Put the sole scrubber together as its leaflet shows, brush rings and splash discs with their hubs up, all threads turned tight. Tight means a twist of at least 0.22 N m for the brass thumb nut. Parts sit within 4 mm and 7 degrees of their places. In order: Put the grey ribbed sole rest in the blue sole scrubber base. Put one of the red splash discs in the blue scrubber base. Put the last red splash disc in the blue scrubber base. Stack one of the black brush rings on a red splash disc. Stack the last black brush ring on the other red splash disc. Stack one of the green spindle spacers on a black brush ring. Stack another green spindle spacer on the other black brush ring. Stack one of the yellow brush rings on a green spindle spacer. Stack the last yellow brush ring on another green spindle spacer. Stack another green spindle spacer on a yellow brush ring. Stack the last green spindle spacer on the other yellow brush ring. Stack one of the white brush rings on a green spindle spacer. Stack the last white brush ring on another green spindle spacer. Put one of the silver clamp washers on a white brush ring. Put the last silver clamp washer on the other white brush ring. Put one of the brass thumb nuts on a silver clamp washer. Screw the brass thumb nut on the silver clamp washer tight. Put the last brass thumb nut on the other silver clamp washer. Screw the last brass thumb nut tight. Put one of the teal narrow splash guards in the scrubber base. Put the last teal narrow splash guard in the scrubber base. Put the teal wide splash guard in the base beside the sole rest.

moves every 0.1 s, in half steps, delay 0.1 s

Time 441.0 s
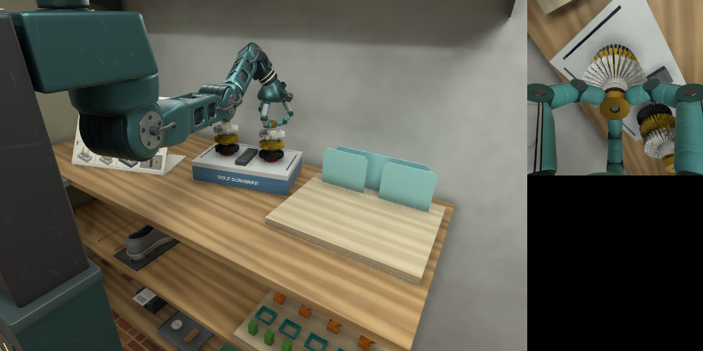C527 R512590521500600500400500504028t500478635i519511635m480512635e474550461

R500496500500472500500t500498500i501501500
R500498500500444500500t500498499i501501499m499501499
R500502500500428500500i501501499m499501499
R501502498499422502500
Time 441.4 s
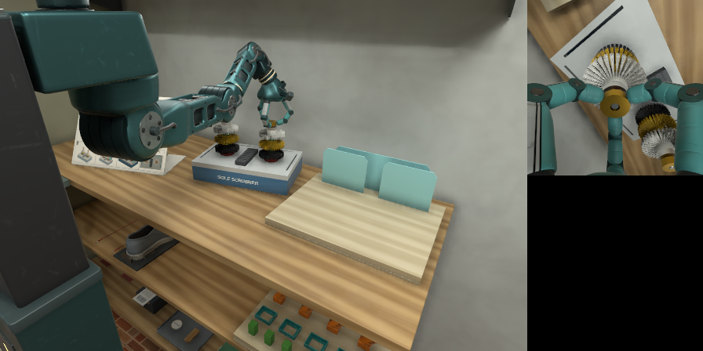C527 R512590521500600500403500478032t500476635i520512635m478513635e475560459

R501500498499418502500t500499500
R500500500500418500500t500501502i501500502m499500502
R500500500500442500500t500503502i498499502m503498502
R503500499500474500500
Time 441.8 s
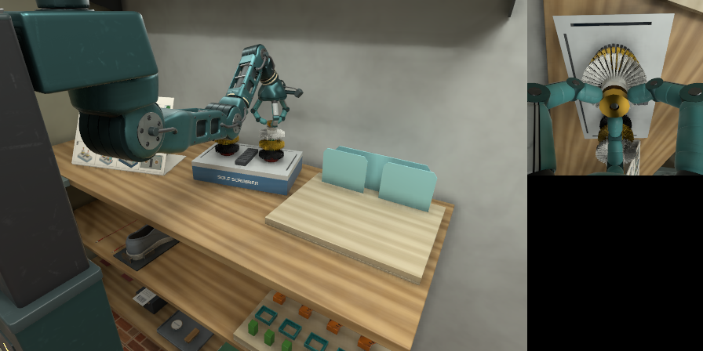C527 R512590521500600500432500427034t500475636i522512636m477513636e479567456

R500502500500492500500t500499500i499500500m502499500
Rt500502498i497498497m503498497
Rt500505496i493496495m507496494
R501500498m507496495
